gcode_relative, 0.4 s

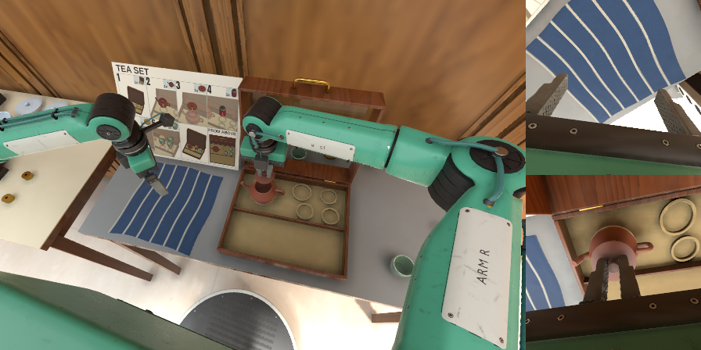R 538 17 925, -1 0 -100, 11 -99 0, 14. L 420 283 963, -1 -1 -100, -67 -74 1, 110. Base. Camera 193 -109 1507, 49 19 -85, 32 -95 -2

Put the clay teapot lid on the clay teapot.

T1 G91 G1 X0.6 Y2.2 Z0.0 A0.0 B0.0 C0.0 S10.7
T2 G91 G1 X0.0 Y-0.3 Z0.1
